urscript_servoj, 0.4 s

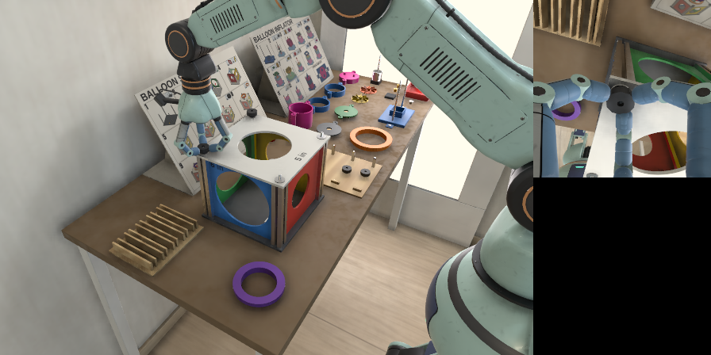R joints 1 42 68 0 62 103, 609 -11 199, 0 0 -100, -25 -97 0, 24, tips 0 -22 132, 16 10 132, -15 11 132. Torso joints 280. Base. Camera 101 562 690, 41 -68 -60, -86 -51 0
servoj([0.0196, 0.7339, 1.1928, 0.0071, 1.0820, 1.8047])
rq_move(212)
set_thumb([0.000, -0.022, 0.132])
set_index([0.016, 0.010, 0.132])
set_middle([-0.015, 0.011, 0.132])
set_torso([0.280])
set_base([0.000, 0.000, 0.0000])

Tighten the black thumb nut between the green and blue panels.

servoj([0.0810, 0.6547, 1.2573, 0.0126, 1.0988, 1.6916])
rq_move(191)
set_thumb([0.000, -0.026, 0.132])
set_index([0.021, 0.013, 0.132])
set_middle([-0.022, 0.013, 0.132])
set_base([0.000, 0.000, -0.0004])
